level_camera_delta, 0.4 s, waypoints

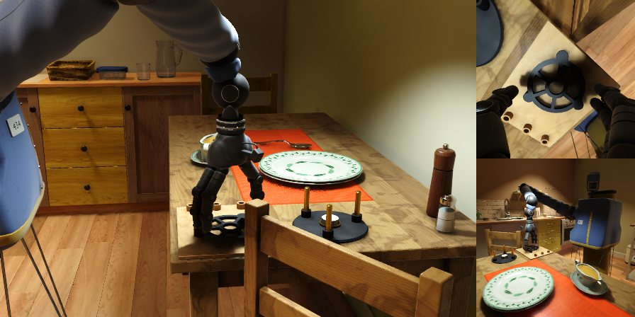R -14 442 1079, 0 100 1, -73 0 -69, 138, tips 0 -81 177, 15 79 178, -15 79 178. Base. Camera 1254, 0 29 96, 100 -1 0

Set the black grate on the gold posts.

R500532499500500500501t500500500i500500500m500500500 B500500500
